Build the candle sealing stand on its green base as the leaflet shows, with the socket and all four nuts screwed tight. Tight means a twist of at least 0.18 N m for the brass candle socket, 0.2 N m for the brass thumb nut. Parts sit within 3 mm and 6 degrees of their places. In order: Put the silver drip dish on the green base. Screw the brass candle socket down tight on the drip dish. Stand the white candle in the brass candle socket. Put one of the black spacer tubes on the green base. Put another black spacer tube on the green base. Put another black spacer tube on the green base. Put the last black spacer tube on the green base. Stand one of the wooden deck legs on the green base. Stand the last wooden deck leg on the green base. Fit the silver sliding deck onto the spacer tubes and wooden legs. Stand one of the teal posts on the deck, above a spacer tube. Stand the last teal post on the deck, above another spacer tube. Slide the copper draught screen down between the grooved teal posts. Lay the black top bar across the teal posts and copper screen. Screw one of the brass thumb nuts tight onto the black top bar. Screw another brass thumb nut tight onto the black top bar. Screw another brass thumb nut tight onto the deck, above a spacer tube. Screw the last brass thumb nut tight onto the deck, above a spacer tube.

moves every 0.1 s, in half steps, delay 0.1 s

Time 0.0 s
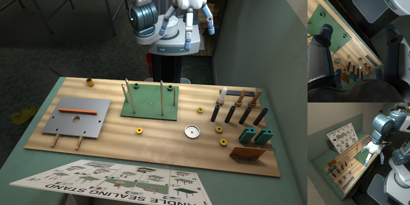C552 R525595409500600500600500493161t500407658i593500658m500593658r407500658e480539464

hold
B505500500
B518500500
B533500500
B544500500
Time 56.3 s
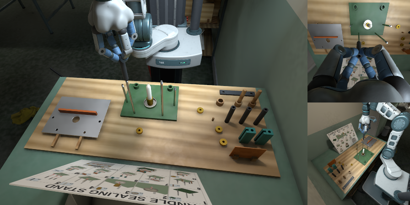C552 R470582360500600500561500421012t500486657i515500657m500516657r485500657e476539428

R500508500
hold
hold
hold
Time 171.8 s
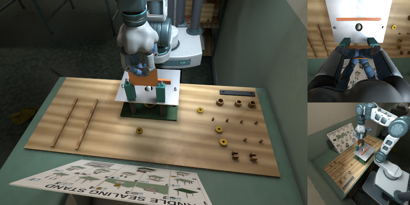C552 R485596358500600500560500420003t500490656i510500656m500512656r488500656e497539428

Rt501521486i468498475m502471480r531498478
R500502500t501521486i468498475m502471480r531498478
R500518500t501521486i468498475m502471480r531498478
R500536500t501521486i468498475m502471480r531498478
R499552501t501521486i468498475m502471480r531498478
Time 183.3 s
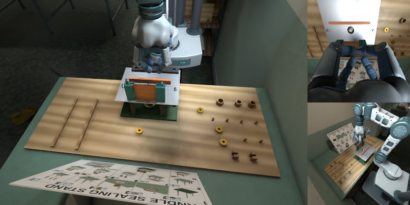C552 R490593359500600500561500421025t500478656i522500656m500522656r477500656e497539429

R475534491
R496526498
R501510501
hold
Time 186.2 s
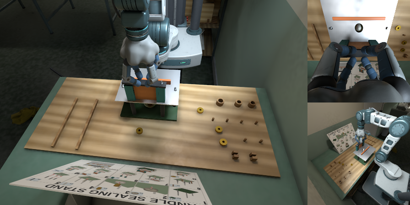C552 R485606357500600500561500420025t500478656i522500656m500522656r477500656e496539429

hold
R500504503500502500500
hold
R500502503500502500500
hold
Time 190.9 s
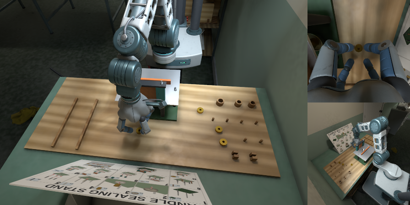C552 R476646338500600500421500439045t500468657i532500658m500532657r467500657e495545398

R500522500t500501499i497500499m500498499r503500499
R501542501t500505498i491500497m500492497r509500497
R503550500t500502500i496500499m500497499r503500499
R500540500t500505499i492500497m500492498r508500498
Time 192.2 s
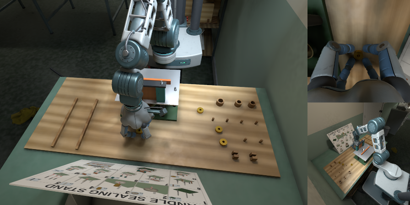C552 R476656338500600500421500439034t500474657i526500658m500527657r474500658e494548393

Rt500505500i495500500m500495500r505500500
Rt500505500i495500500m500495500r505500500
Rt500505500i495500500m500495500r506500500
Rt500501500i499500500m500495500r501500500
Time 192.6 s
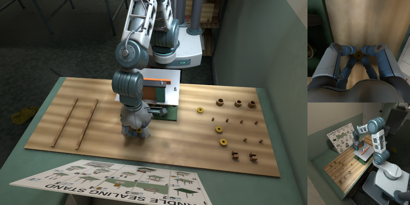C552 R476656338500600500421500439024t500479658i521500658m500522658r478500658e494548393

Rt500504498i494500497m500495497r506500497
Rt500509495i486500493m500487493r514500493
Rt500514493i479500489m500480489r522500489
Rt500514493i479500488m500480489r522500488
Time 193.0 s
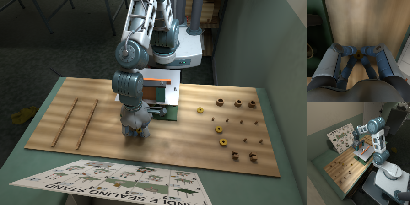C552 R476656338500600500421500439021t500480657i519500657m500520657r480500658e494548393

hold
Ri480500489
hold
hold
R500474500
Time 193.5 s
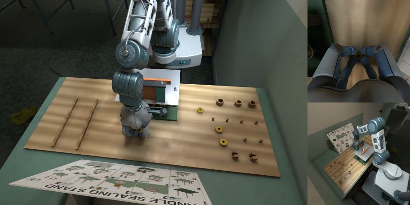C552 R476656338500600500421500439020t500481657i519500657m500519657r480500657e494548393

R500446500499498499500
R504416496497492500500
R506400492500486500500
R512392486501478501500
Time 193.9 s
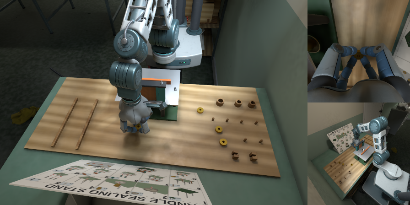C552 R477643338500600499423499436020t500481657i519500657m500519657r480500657e496544400

R515392483501472501500
R520390486501462499500
R523392492501456499500
R525392504500446500500
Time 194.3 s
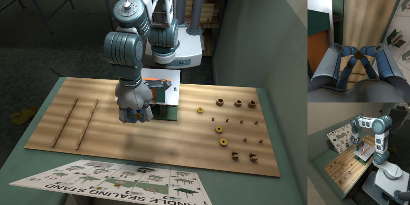C552 R479623335500600499436499423020t500481657i519500657m500519657r480500657e498542404

R531394515500438500500
R536398527503428500500
R541404535503422500500
R544408544501416501500
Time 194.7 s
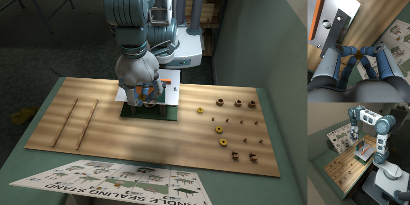C552 R485601338500600499474499403020t500481657i519500657m500519657r480500657e499541409

R545416551500412500500
R546440555501410499500
R547474552503414500500
R531528536503440500500
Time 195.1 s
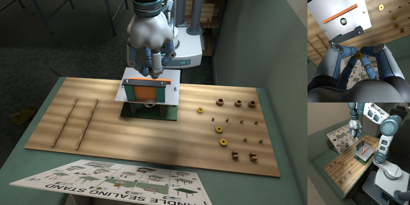C552 R496584349500600499542499409020t500481657i519500657m500519657r480500657e500539420

R516572520501466499500
R505576506
R501554501500496500500
R501526501
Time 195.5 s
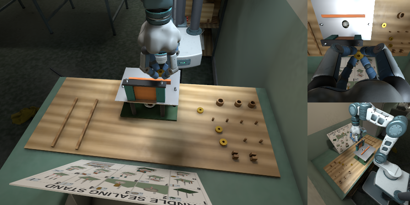C552 R499596353500600500561500421020t500481657i519500657m500519657r480500657e499539425

hold
hold
R500500500
R500502503
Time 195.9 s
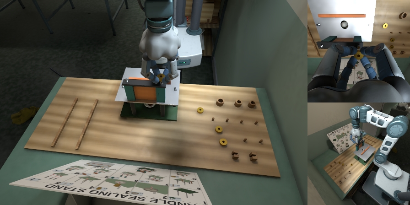C552 R499598353500600500561500421020t500481657i519500657m500519657r480500657e499539425

R501506507
R501506510
R501506510
R501508507
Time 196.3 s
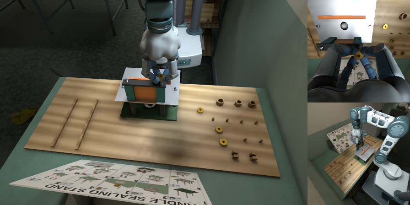C552 R500600355500600499561500421020t500481657i519500657m500519657r480500657e499539427

R500510506
R500510503
R500510500
R500512500
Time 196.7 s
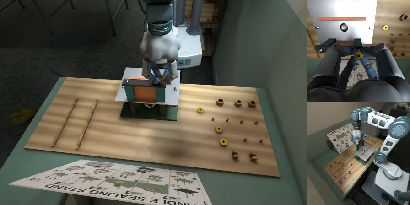C552 R500602356500600499561500421020t500481657i519500657m500519657r480500657e499539428

R500512500
R500512500
R500512500
R500510500
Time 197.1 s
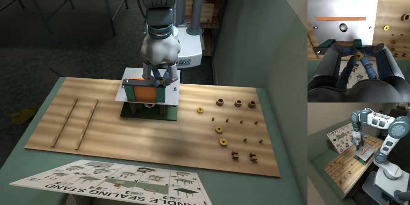C552 R500604355500600500561500421020t500481657i519500657m500519657r480500657e499539428

R500500500
hold
hold
hold
hold
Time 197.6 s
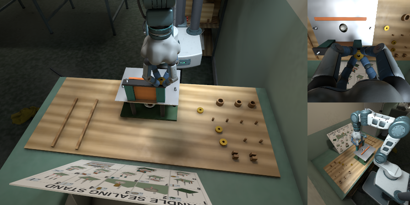C552 R500604356500600499561500421022t500480657i520500657m500520657r479500658e499539428

hold
Rt500511495i482499491m500483491r519499490
Rt500505498i492500496m500492496r509500496
Rt500499500i501500500m500501500r499500500
Rt500497500i503500500m500503500r497500500
Rt500496500i504500500m500504500r496500500
Rt500496500i504500500m500504500r496500500
Rm500502500
Rt500498500i503500500m500502500r498500500
hold
Rt500499500
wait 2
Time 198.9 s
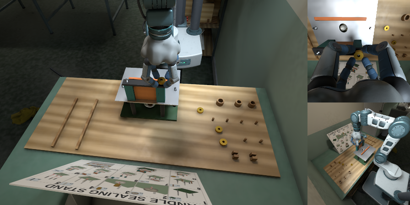C552 R500605356500600499561500421033t500474657i526500657m500526657r474500658e499539428

R490502510
R483502516
R473502503
R471500481m500498500
R488502464m500495499
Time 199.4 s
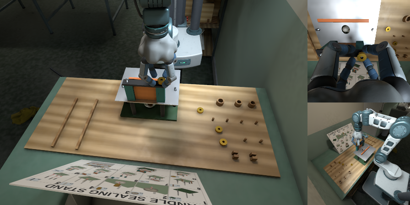C552 R496605356500600499561499421038t500474657i526500657m500531658r474500658e498539428

R515500461m500495499
R541502470i491500498m500498500
R547504489i487500497
R539500521i490500497m500501500
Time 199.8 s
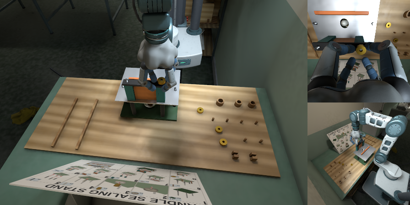C552 R499605351500600500561500420036t500470658i529500658m500525658r474500658e500539423

R536500541t500506499i498500499
R516500546t500508498i501500500
R485500542t500507498
R461502531t500501500
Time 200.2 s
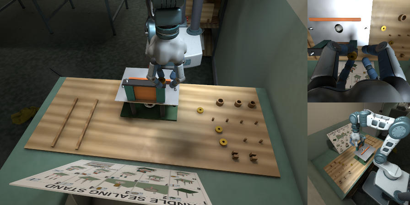C552 R504605356500600498561499421034t500473658i525500657m500526658r467500660e500539430

R453502508t500499500r512500496
R458500479r510500496
R464502459m500493498r502500499
R490502454m500489497
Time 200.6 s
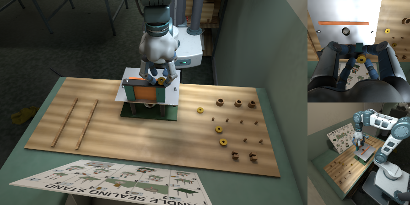C552 R497605358500600499562499421042t500474657i525500657m500535660r475500657e498539431

R520500457i499500500m500491497r498500501
R541502467i492500498m500498499
R547502489i488500497m500501500r499500501
R542498521i490500497
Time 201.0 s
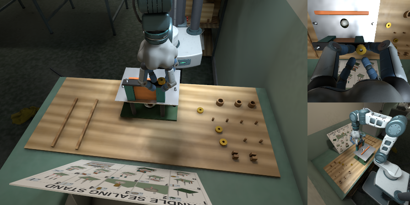C552 R499605351500600500561500421035t500471658i530500659m500525657r475500657e499539423

R537500542i497500499
R514502544t500508498i501500500
R483500541t500507498
R458502531t500502499r508500497
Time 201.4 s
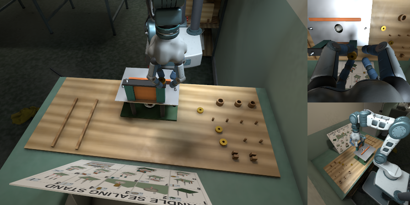C552 R503605357500600498561499421033t500474657i525500657m500526657r465500660e500539432

R453500511t500499500r512500496
R458502479m500499500r509500497
R464504459m500492498r502500499
R490502454m500489497r499500500
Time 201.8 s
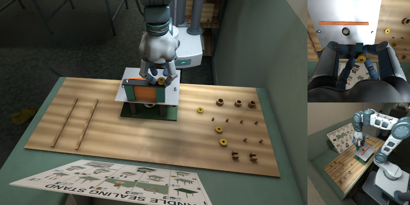C552 R496605357500600499561499421041t500474657i526500657m500534659r476500657e498539428

R521498458m500492498r498500501
R541502467i492500498m500498500
R547502489i488500497m500501501
R542498521i490500497m500502500
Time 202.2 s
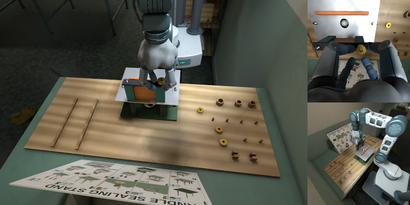C552 R499605351500600500561500421032t500473657i532500659m500524657r474500657e499539423

R537500542i497500499m500501500
R514502544t500509498i501500500
R482500542t500507498
R458502531t500502500r508500498
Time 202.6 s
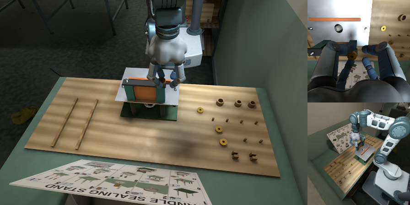C552 R503605357500600498561499421033t500474657i525500657m500526657r465500660e500539432

R452500510t500499500r512500496
R458500479r510500497
R464502459r502500499
R490502454t500499500m500489496
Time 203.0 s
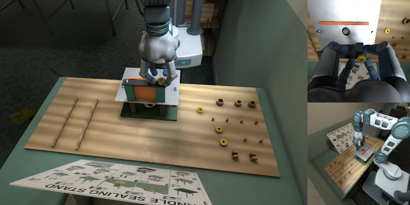C552 R497605358500600499562499421041t500475657i526500657m500535660r475500657e498539431

R521500458m500491497r497500501
R541502467i492500498m500498499
R547504489i488500497m500501501
R535500519i489500497
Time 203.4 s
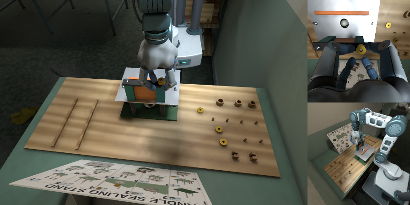C552 R499605351500600500561500421035t500471658i530500658m500524657r474500657e499539423

R524500538t500506499i497500499
R504500524t500508498i501500500
R479500506t500507498
R476500501r503500499
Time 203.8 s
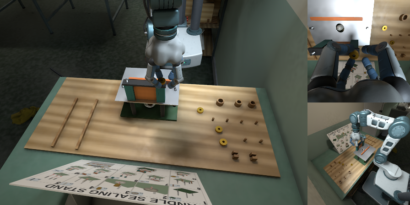C552 R502605355500600499561499421033t500474658i525500657m500526658r472500658e499539428

R489500500t500501500
Rt500498501r501500500
hold
hold
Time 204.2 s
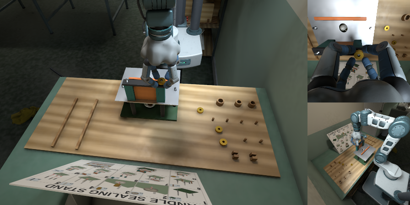C552 R499605355500600499561500421032t500475657i526500657m500526658r474500657e499539428

R493500510t500499500
R484502518
R473502503
R472500482
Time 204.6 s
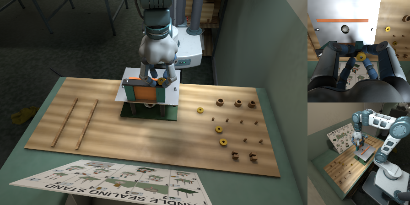C552 R497605357500600499561499421038t500474658i526500657m500531659r474500658e498539430

R490502466m500494498
R517502459
R539502469i491500498m500499499
R547502489i487500497
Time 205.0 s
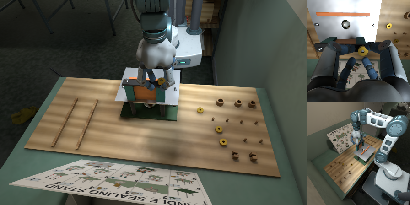C552 R499605351500600500561500421034t500473658i532500659m500526657r474500658e499539423

R540498522i490500497
R537500542t500506498i498500499
R514502544t500509497i501500500
R483500541t500507498
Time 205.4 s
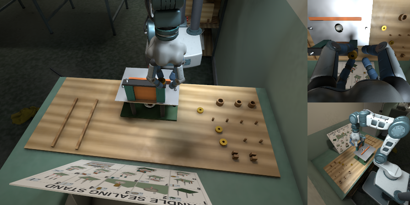C552 R504605356500600499561499421035t500472658i524500657m500526657r469500659e500539427

R458502531t500501500i502500501r508500498
R453500511r512500497
R458502479t500498501m500499500r509500497
R466504458m500492498r502500499
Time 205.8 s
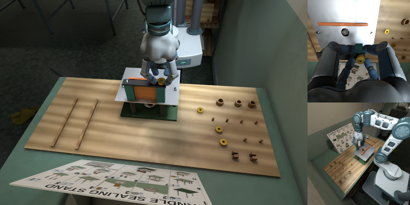C552 R497605358500600499562499421042t500475657i526500658m500535659r475500657e498539431

R489502453m500488497r499500500
R521498458
R542502469i491500498m500498500
R547504489i487500496m500501500r499500500
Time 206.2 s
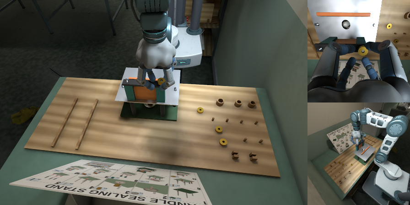C552 R498605352500600500561500421031t500474658i535500660m500524657r475500657e498539424

R542498521i489500496
R536500541t500505498i497500499
R514502544t500508497i501500500
R483500541t500507498i503500501
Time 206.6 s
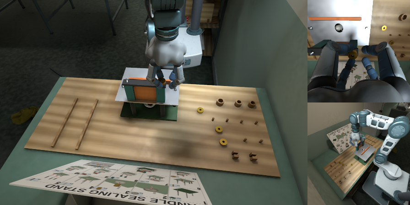C552 R504605356500600498561499421034t500473658i524500657m500526657r467500659e500539430

R459502533t500502500r508500498
R453500511t500499500r511500497
R458500479m500499500r509500497
R464502459m500493498r502500499
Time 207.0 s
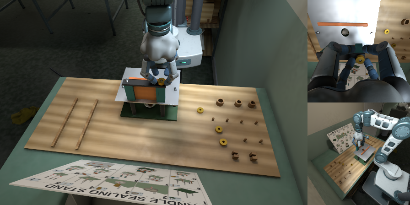C552 R497605358500600499562499421042t500474657i526500657m500535660r475500657e498539431

R489502453m500489497r499500500
R520500457m500491498r498500501
R541502467i492500498m500498500
R548504490i487500497
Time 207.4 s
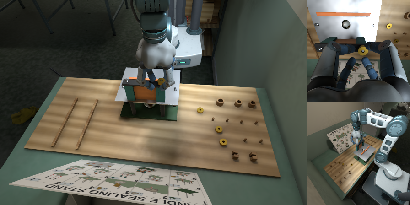C552 R499605351500600500561500421032t500473657i533500659m500524657r474500657e498539423

R542498521i489500496m500502500
R536500541t500504499i496500499m500499500r501500500
R514500544t500509497i495500498m500494498r506500498
R482500542t500510496i492500496m500488495r513500494
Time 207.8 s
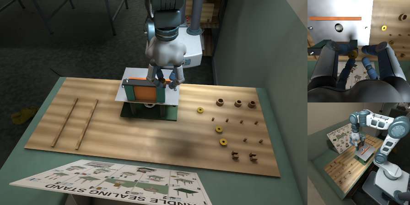C552 R504605356500600499561499421035t500471658i523500657m500525657r470500659e500539427

R459502533t500501500i503500501m500503501r507500498
R454502513m500506502r509500497
R457502483m500502501r507500498
R463504461
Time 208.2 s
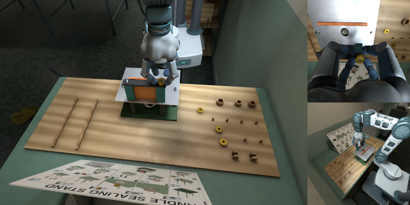C552 R497605358500600499562499421042t500474657i525500657m500535660r474500657e497539431

R489502456m500490497r500500501
R518500458
R538502473i492500498m500498499
R540504496i488500497r499500500
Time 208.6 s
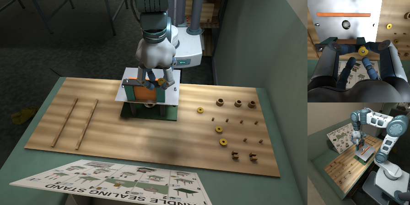C552 R497605352500600500561500421033t500474657i535500660m500526657r474500658e497539424

R516498520i489500496
R499500528500500500500i494500498
R494500517t500504499i500500499
Rt500502500i503500501
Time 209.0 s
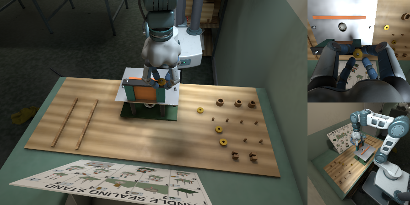C552 R500605355500600500561500421034t500474657i523500656m500526657r474500658e498539428

R499500501t500501500
R500500500t500499500
hold
R494500505
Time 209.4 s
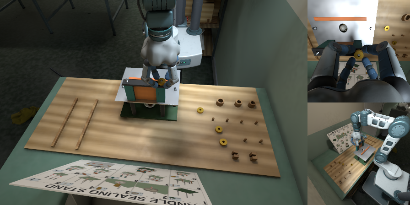C552 R499605355500600500561500421033t500474657i526500657m500526657r474500658e498539428

R488500517
R480500511
R471500492
R480502473m500495499
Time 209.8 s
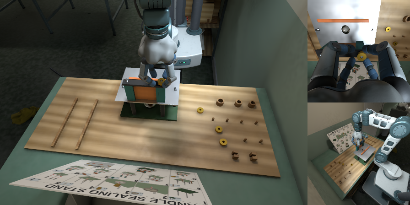C552 R496605356500600500561500421038t500473657i526500657m500531659r474500658e497539429

R503502462m500494498
R529500464i495500499m500497499
R546502476i489500497m500499500
R544502506i488500497
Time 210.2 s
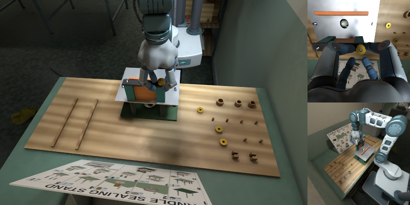C552 R499605351500600500561500421034t500473658i532500659m500526657r474500658e498539424

R540500534t500504499i495500499m500501500
R526502545t500508498i499500500
R497500544t500508498i502500501
R469500537i502500500
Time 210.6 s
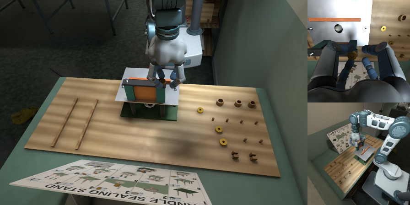C552 R503605357500600499561499421033t500474657i524500657m500526657r465500660e499539431

R454502524t500499500r511500497
R455500493i501500500r512500496
R460502466m500495499r505500498
R477504458m500490498r501500500
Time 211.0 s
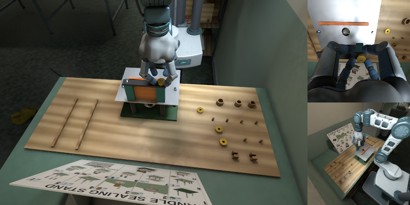C552 R496605357500600500562500421042t500474657i526500657m500534659r476500657e497539430

R508502465m500489497r498500501
R527500480i496500499m500496499
R527504499i492500498m500499500
R517502515i491500497m500501500
